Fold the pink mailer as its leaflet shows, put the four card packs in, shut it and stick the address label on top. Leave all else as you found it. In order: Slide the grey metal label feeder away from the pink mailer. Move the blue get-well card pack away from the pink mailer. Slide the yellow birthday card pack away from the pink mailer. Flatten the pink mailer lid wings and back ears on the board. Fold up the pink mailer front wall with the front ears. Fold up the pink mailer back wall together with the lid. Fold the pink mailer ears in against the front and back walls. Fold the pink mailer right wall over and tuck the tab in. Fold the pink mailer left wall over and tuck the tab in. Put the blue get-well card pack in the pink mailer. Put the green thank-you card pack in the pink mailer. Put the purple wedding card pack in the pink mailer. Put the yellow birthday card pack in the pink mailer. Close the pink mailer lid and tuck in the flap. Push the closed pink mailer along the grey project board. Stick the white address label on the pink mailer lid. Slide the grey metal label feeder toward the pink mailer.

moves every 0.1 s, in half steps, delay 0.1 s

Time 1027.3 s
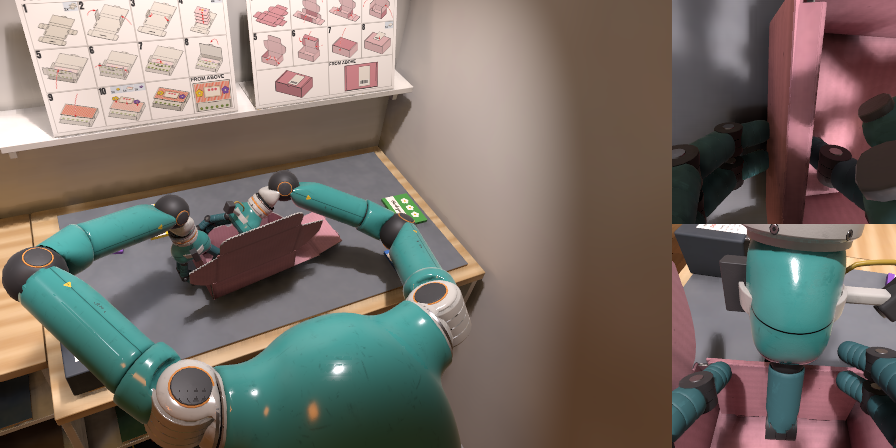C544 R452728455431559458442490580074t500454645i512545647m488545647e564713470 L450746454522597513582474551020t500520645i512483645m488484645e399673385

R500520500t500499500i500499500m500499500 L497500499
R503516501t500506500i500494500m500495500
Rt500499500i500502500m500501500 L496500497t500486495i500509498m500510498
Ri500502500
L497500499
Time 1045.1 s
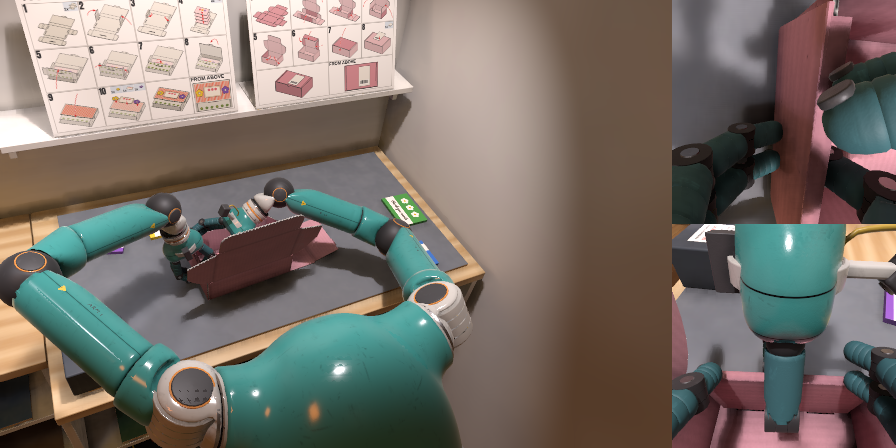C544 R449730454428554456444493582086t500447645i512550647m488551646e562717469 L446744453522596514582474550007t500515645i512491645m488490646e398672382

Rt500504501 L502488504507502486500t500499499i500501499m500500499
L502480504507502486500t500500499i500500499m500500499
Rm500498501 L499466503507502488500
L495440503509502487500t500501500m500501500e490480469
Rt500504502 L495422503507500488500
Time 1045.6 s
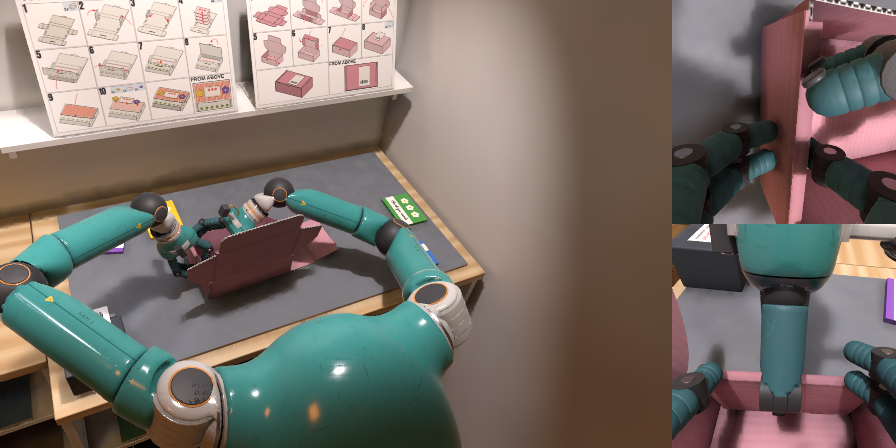C544 R449730454428554456444493582086t500448645i512550647m488551646e562717469 L447738453534592520579461547011t500516644i512488645m488487646e394673376

L509442509502500495500i500502499
Rt500505501m500497500 L521480517495500504500t500499500i500499500m500498500
L518510516493500508500t500500501i500497501m500497500
L507522510494500510500i500496502m500496501
L500526504t500501501i500496502
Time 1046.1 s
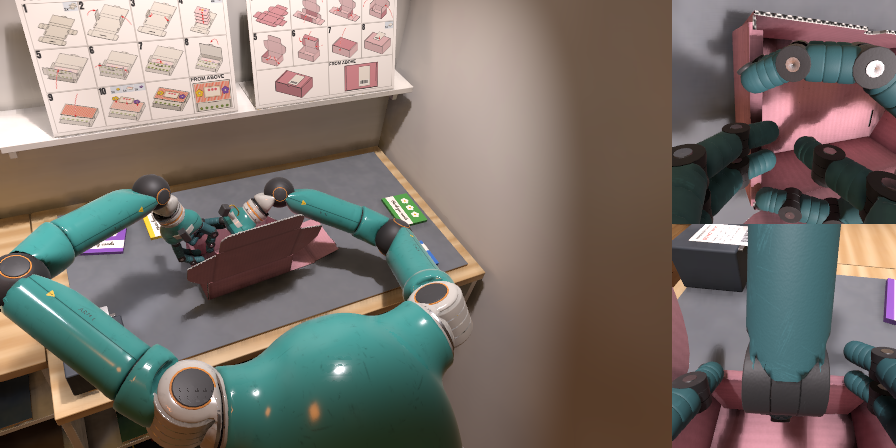C544 R449730454428554455443493582085t500448646i512550647m488551647e562717469 L450729455534592520579461547012t500516645i512488645m488487646e396668377

L500524504497500504500
Rt500505501m500496500 L499524503m500496501
Li500495502m500495502
Rm500495500 Li500493503m500493503
L502520504i500492504m500492504
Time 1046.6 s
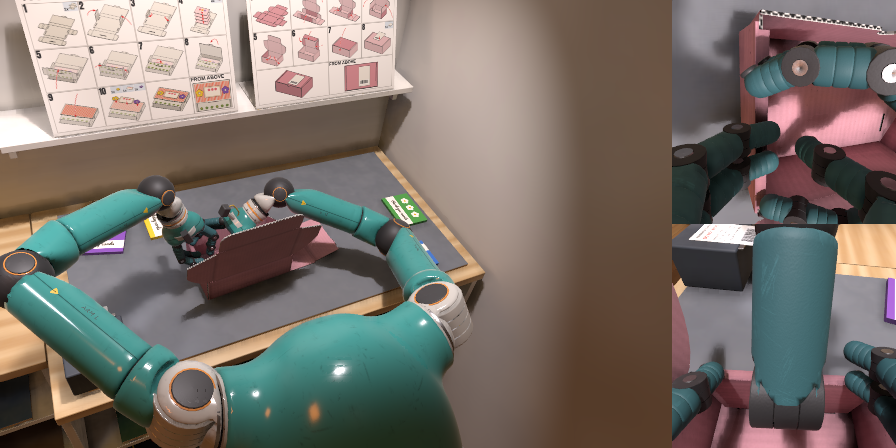C544 R449730454429554455443493582085t500448646i512550647m488551646e562717469 L450730455531593518580464548010t500517646i512489644m488489644e397668379

Rt500505500 Li500491504m500491504
Rm500494500 Li500490504m500490504
R501530506 Li500490504m500490504
R507502510 Li500489504m500489504
R517472518507502497500t500507501i500496500m500492501 Li500488504m500488505
R543458535506504495500t500505500i500495500
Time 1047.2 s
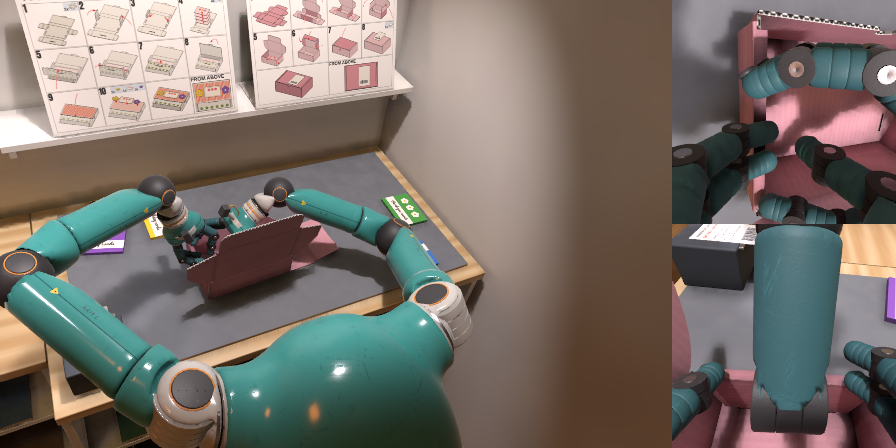C544 R449730454429555456443492582082t500450646i512550647m488550646e562716469 L450730455531593519580464547011t500517646i512488645m488488645e397668379

R564464547505504491500t500502500m500496500 L499518503i500487505m500487505
R576480557502504486500i500496500 L499496503500502500500i500487505m500487505
R578488558500504487500 L502476504503508501500t500504500i500483504m500483504
R578490558500506487500t500497500i500499500 L508474507509528505500t500512500i500476501m500476501
R581492555500506487500t500500499i500499500m500498500 L517484512515548508500t500514500i500487498m500487498
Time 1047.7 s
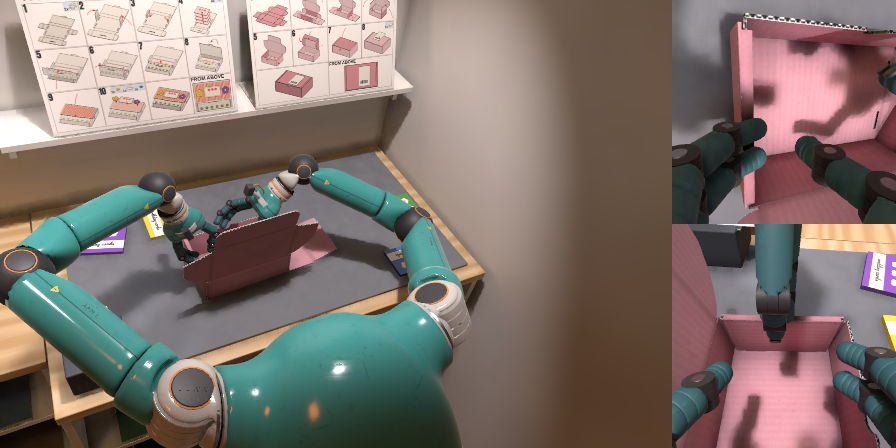C544 R466723467433563461446495584072t500455646i512544647m488543647e575708472 L450727456531593518582464545023t500517646i512477649m488477650e397667379

R583494554499504489500t500499500i500501500m500501500 L522496514519558511500i500497497m500497497e510500517
R585502553498502492500t500498500i500504500m500504500 L522500514520562510500t500506500i500504498m500504498
R587510550496502500500t500495500i500506500m500507500 L522500514520562510500
R589516544495500504500m500507500 L520500515519560513500
R588524542494500507500e566504480 L522502514519560513500
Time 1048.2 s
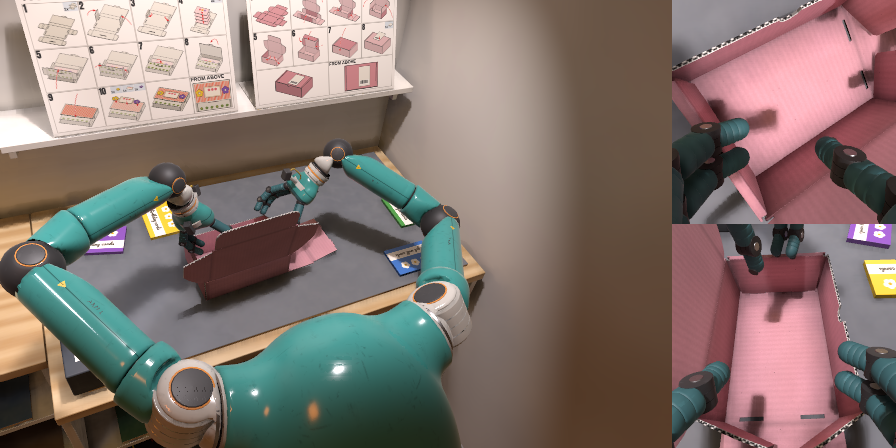C544 R489722481436567463449500586077t500452646i512547647m488545647e590704471 L455725459531593518595470493046t500531646i512468647m488468647e400668384

R586530541494500510500 L522502514519560511500
R572550537493500512500 L522502514519562511500
R553566528491500513500 L520502515521562512500e512504521
R529548515494500510500 L520506515520560510500
R509518505 L519510513519558511500t500504500i500497500m500497500
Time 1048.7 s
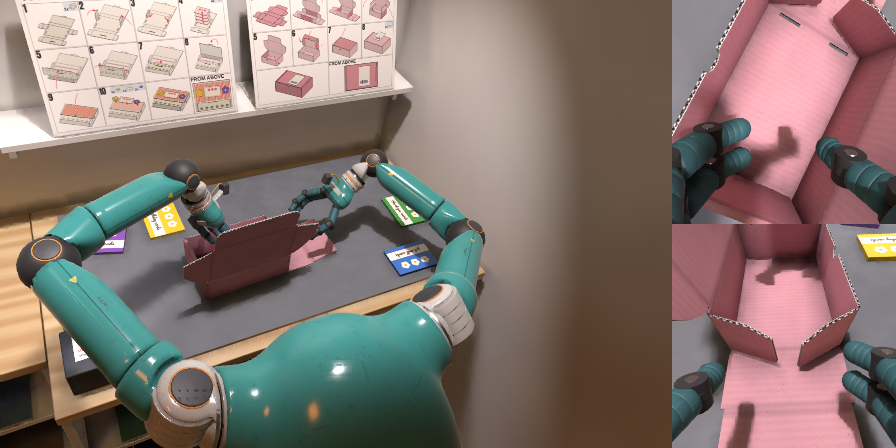C544 R509732491430558459449500586083t500449645i512549647m488550647e604710465 L461725463530594517577487438045t500531646i512469647m488469647e403671390

L519520511517554512500t500512500i500489500m500489500
L517526512516548510500t500512500i500488500m500488500
L512534507511532506500
L506542504505518502500
L503548501
